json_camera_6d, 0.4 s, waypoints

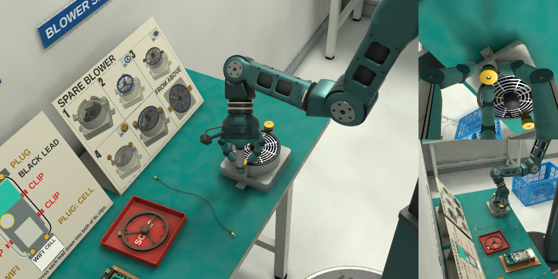R 81 54 1339, 7 71 70, 9 -70 70, 36, tips 0 -27 152, 23 13 152, -22 13 152. Camera 1076, -7 -71 -70
{"arm": {"position": [0.081, 0.054, 1.339], "rotation": [-0.994, -0.013, 0.109, 0.086, -0.704, 0.705], "gripper": 0.036, "thumb": [0.000, -0.027, 0.152], "index": [0.023, 0.013, 0.152], "middle": [-0.022, 0.013, 0.152]}}

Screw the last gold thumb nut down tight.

{"arm": {"position": [0.081, 0.054, 1.341], "rotation": [-0.994, -0.015, 0.110, 0.088, -0.704, 0.704], "gripper": 0.028, "thumb": [0.000, -0.023, 0.152], "index": [0.019, 0.010, 0.152], "middle": [-0.018, 0.011, 0.152]}}
